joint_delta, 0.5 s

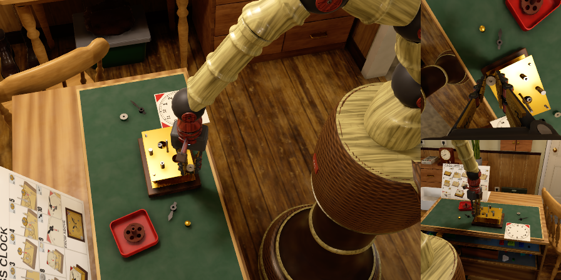R joints -4 22 38 89 2 31 103, 581 43 105, 0 1 -100, 98 -19 -1, 23. Torso joints 385. Base. Camera 557 718 1220, -3 -57 -82, -100 1 3

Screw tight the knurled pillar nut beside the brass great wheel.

R502499500501500500514514 B500500500
